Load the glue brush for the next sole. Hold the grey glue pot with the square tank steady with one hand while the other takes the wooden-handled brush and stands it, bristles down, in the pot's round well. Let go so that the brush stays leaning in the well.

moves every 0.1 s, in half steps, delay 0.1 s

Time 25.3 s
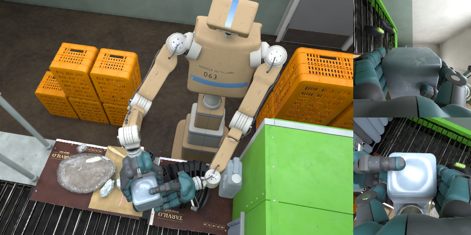C560 R471773325516585450405501470118t500426680i543570684m514570684r486570684l457570684e460765426 L482784317404500471499400501137t500582682i543419684m514419684r486419684l457419684e588776410

Rt500487500i500511500m500511500r500511500l500511500
Ri500511500m500511500r500511500l500511500
Rt500492500i500508500m500508500r500508500l500508500
hold
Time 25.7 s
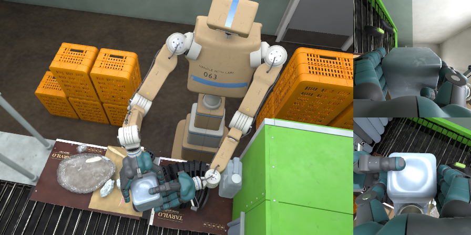C560 R471773325516585451405501470139t500416680i543581684m514581684r486581684l457581684e460765426 L482783317404500471499400501137t500582682i543419684m514419684r486419684l457419684e588776410

hold
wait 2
R499478509499500503500t500506501i500495500m500495500r500495500l500495500
R495456515t500512501i500490500m500490500r500490500l500490500
R492428524496498499500t500513501i500488500m500488500r500488500l500488500
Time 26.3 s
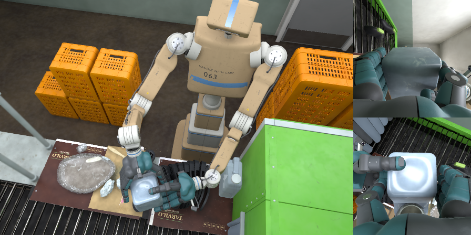C560 R470772326516585451405500470143t500414680i543583684m514583684r486583684l457583684e459764426 L482783317404500471499400501137t500582682i543419684m514419684r486419684l457419684e588776410

R485416531494494500500t500512500i500489500m500489500r500489500l500489500
R474430528491482503500t500511500i500489500m500489500r500489500l500489500
R465456521490470508500t500511500i500489500m500489500r500489500l500489500
R461474516491466510500t500511500i500489500m500489500r500489500l500489500
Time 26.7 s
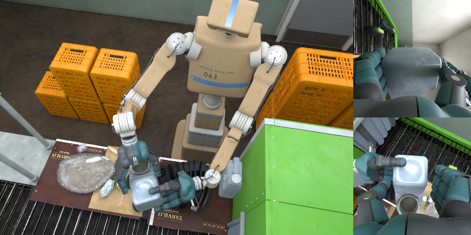C560 R467757331518583447407497464117t500426681i543569684m514569684r486569684l457569684e452757428 L482783317404500471499400501137t500582682i543419684m514419684r486419684l457419684e588776410

R462478513493466509500t500511500i500489500m500489500r500489500l500489500
R463478515493466509500t500511500i500489500m500489500r500489500l500489500
R462476518490466508500t500510500i500496500m500496500r500496500l500496500
R455476522488466508500t500504500i500496500m500496500r500496500l500496500
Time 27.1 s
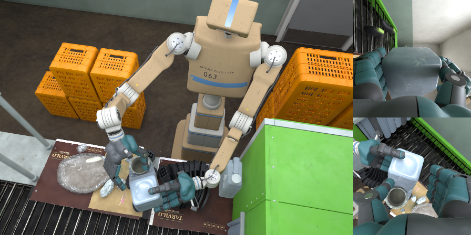C560 R459754333524582448417489445096t500436681i543558684m514558684r486558684l457558684e443751433 L482783317404501471499400501137t500582682i543419684m514419684r486419684l457419684e588776410

R451480528491466510500t500504500
R447486529491466510500t500501500
R446490532491466510500t500507500i500497500m500497500r500497500l500497500
R441498538493466509500t500501500i500500499m500500499r500500499l500500499
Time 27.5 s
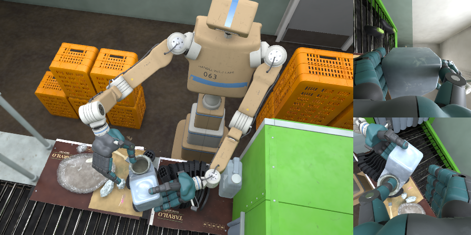C560 R447750338533580450438478424085t500442681i543553684m514553684r486553684l457553684e436746439 L482783317404500471499400501137t500582682i543419684m514419684r486419684l457419684e588776410

R441504542493466511500t500505500i500498500m500498500r500498500l500498500
R438516547491466512500t500500499i500500499m500500499r500500499l500500499
R438526554491466512500i500500501m500500501r500500501l500500501
R442540557493466511500t500499500i500501500m500501500r500501500l500501500
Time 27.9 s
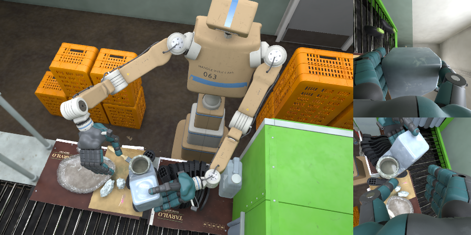C560 R434752346540580455462469413081t500445681i543552683m514552683r486552683l457552683e430741445 L482783317404500471499400501137t500582682i543419684m514419684r486419684l457419684e588776410

R447552559493468511500
R455566558492468513500
R461574556492466513500
R469580556494466513500
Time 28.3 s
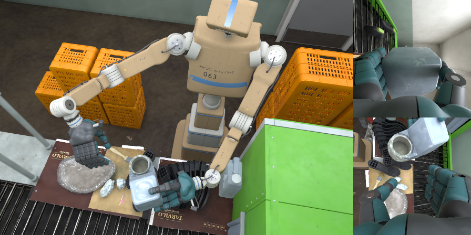C560 R422764358544581461488462408083t500444680i543553684m514553684r486553684l457553684e426743455 L482783317404501471499400501137t500582682i543419684m514419684r486419684l457419684e588776410

R474584554494466513500i500499500m500499500r500499500l500499500
R480586552492468513500
R485588548492468513500
R489590546492466513500
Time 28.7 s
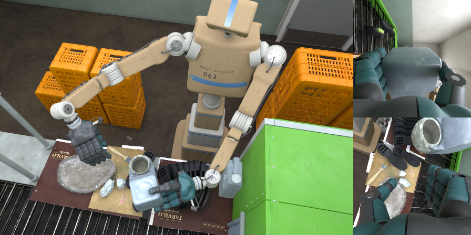C560 R415782369546583468515457411083t500444680i543553683m514553683r486553683l457553683e424749462 L482783317404501471499400501137t500582682i543419684m514419684r486419684l457419684e588776410

R492590543492466513500
R496588542492468513500
R499588540492466513500
R501588538492466513500
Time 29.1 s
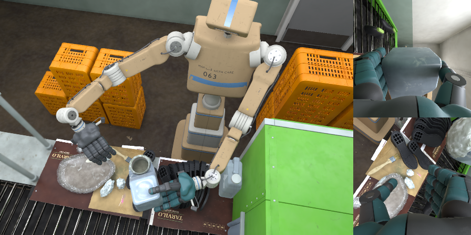C560 R413803378545585474541454421082t500444680i543552683m514552683r486552683l457552683e426756468 L482783317404501471499400501137t500582682i543419684m514419684r486419684l457419684e588776410

R502586535492466513500
R504584535492468513500
R506584534490468514500
R508584533491468512500
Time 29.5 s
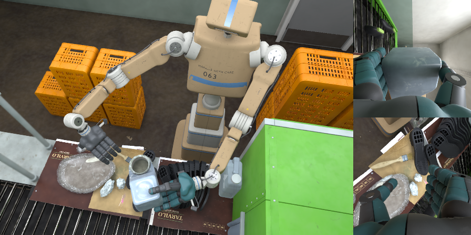C560 R412823385543588480563454438082t500444680i543552683m514552683r486552683l457552683e429764470 L482783317404501471499400501137t500582682i543419684m514419684r486419684l457419684e588776410

R508578529491468512500
R509566525491472512500
R507556521493476511500
R507542519496482508500
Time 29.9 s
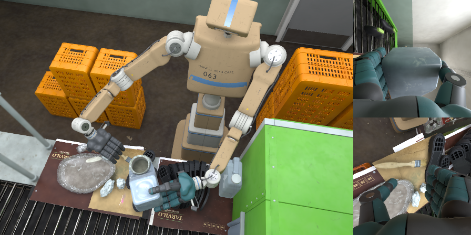C560 R413841390541590484580457458082t500444680i543552683m514552683r486552683l457552683e432771472 L482783317404501471499400501137t500582682i543419684m514419684r486419684l457419684e588776410

R507528513498488505500
R503512509498494505500
Lt500484503m500511502r500511502l500510502
hold
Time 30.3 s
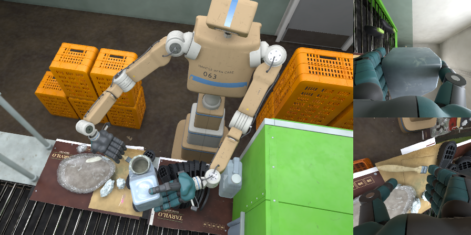C560 R414848393538591486585459467082t500444680i543552683m514552683r486552683l457552683e435775472 L482783317404501471499400501137t500582682i543419684m514419684r486419684l457419684e588776410

hold
hold
R503500501
R501504502
